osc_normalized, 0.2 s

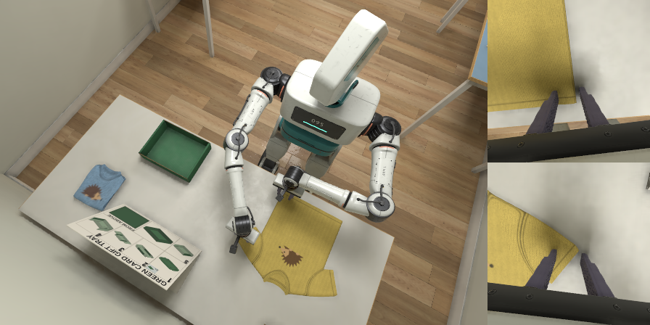R 618 -66 14, 3 4 -100, -7 -100 -4, 50. L 360 22 14, 0 4 -100, 0 -100 -4, 44. Base. Camera 732 -34 1196, -33 -15 -93, -47 88 3

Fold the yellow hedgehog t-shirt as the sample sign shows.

[0.000, 0.000, 0.000, 0.000, 0.000, 0.000, 0.33, 0.000, 0.000, 0.000, 0.000, 0.000, 0.000, 0.42, 0.000, 0.000, 0.000]
